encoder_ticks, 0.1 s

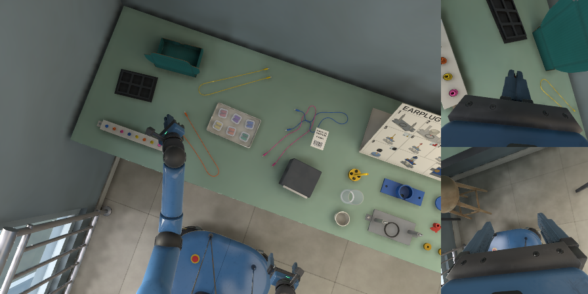R joints -9 -41 139 0 -69 -169, 298 -183 766, 48 7 -87, -2 -99 -10, 94. L joints 15 21 95 -16 -72 -126, 665 427 880, 59 42 -69, 80 -45 41, 5. Torso joints 587. Base. Camera 504 160 2245, 9 3 -99, 35 -94 0
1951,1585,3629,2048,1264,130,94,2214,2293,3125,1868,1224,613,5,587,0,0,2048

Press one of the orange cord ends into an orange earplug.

1950,1585,3629,2048,1264,130,94,2246,2286,3162,1921,1192,770,0,587,0,0,2048
